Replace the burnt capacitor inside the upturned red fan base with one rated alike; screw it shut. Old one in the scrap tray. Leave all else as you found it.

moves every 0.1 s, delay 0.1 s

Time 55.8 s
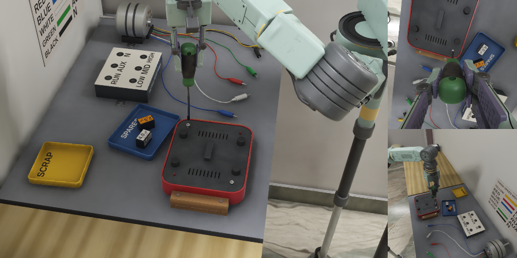C543 R497660474500600500400500494031e554624409

R507493487500542500500
R507498485500546500500e498519490
R507500485500547499500e510505492
R507500485500545500500e515499493
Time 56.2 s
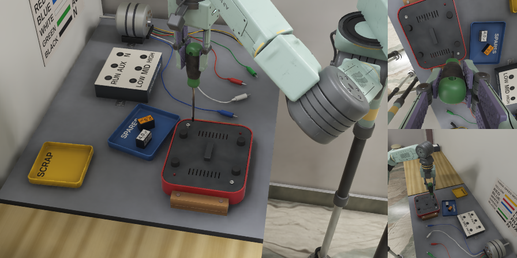C543 R500657468500600501414500552031e552633405

R507500485500546500500e516500493
R507500485500547500500e516499494
R507500485500547500500e518498494
R507500486500546500500e516498495
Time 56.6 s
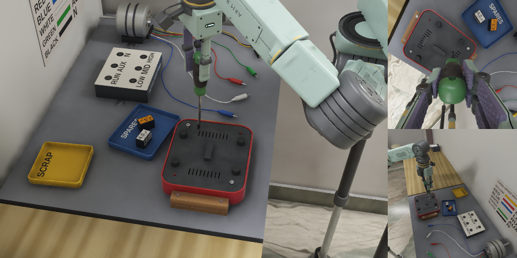C543 R503657462501600501466500594031e558633402

R507500486500546500500e516499495
R506500485500546500500e516500495
R506499485500547500500e516500495
R506499486500546500500e515500495
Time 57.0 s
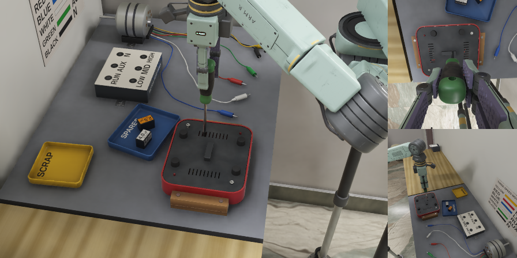C543 R506657456501600500532499595031e565632400

R506500486500545500500e516499496
R506500485500546500500e517499496
R507500486500547500500e516500497
R506500487500546500500e515500497
